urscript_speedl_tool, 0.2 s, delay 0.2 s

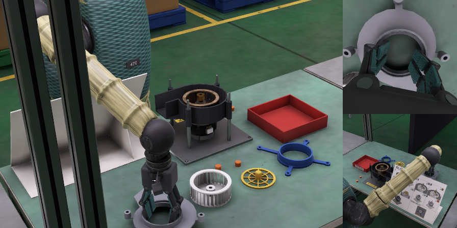R -66 948 1181, 0 100 0, -94 0 34, 61. Base. Camera 987, -2 49 87, 100 4 0

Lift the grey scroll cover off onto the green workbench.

speedl(in_tool([0.003, 0.000, 0.027, 0.01, 0.00, 0.03]), a=5)
rq_move(115)
set_base([0.000, 0.000, 0.00])
